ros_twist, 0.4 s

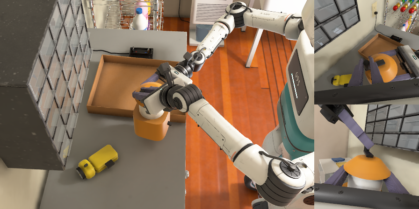R 619 20 238, 65 76 0, 76 -65 0, 88. L 632 39 307, 53 -55 -65, -71 -70 1, 18. Camera 542 760 1215, 3 -60 -80, -100 -6 0

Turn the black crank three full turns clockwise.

right_twist: {linear: {x: 0.000, y: 0.000, z: 0.000}, angular: {x: 0.00, y: 0.00, z: 0.00}}
right_gripper: {position: 0.078}
left_twist: {linear: {x: 0.052, y: -0.156, z: 0.000}, angular: {x: 0.00, y: 0.00, z: 0.00}}
left_gripper: {position: 0.016}
